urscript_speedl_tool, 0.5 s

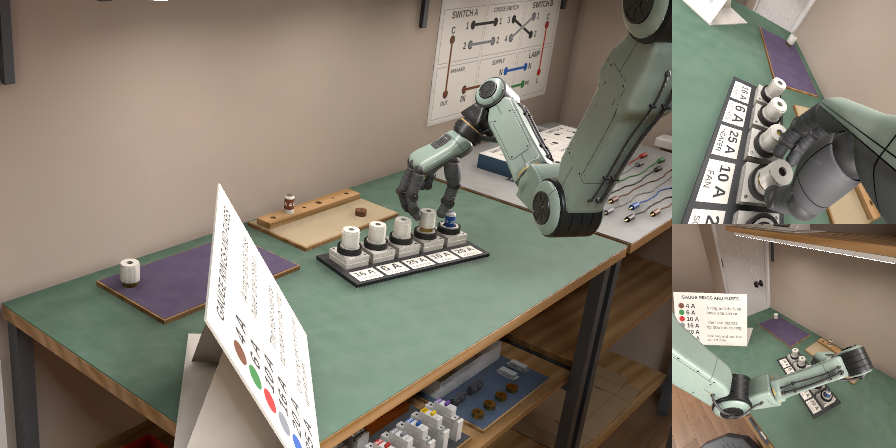R 241 633 1640, 0 100 0, -97 0 -23, 36, tips 20 28 149, 31 84 150, 8 84 150, -13 48 79. Base. Camera 723, 3 38 92, 100 -8 0

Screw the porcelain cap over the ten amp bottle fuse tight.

speedl(in_tool([0.000, -0.001, -0.001, 0.00, 0.00, 0.04]), a=5)
rq_move(197)
set_thumb([0.000, 0.006, 0.000])
set_index([-0.001, -0.014, 0.000])
set_middle([0.000, -0.014, 0.000])
set_ring([0.000, 0.000, 0.000])
set_base([0.000, 0.000, 0.000])
